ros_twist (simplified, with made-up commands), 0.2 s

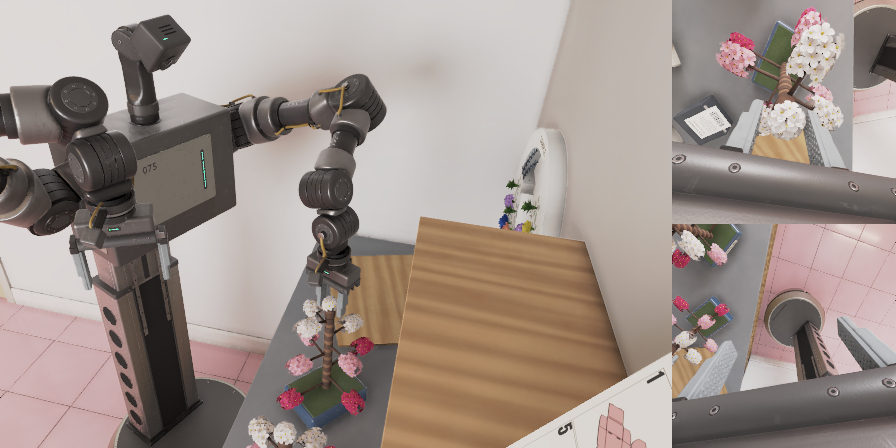R 363 -282 540, 0 0 -100, -60 -80 0, 110. L 521 77 317, 0 0 -100, -100 3 0, 44. Base. Camera 1014 -626 1086, -48 69 -54, 80 60 5

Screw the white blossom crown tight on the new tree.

right_twist: {linear: {x: 0.000, y: 0.000, z: 0.000}, angular: {x: 0.00, y: 0.00, z: 0.00}}
right_gripper: {position: 0.110}
left_twist: {linear: {x: 0.001, y: 0.001, z: -0.002}, angular: {x: 0.00, y: 0.01, z: 2.12}}
left_gripper: {position: 0.044}
cmd_vel: {linear: {x: 0.000, y: 0.000}, angular: {z: 0.00}}
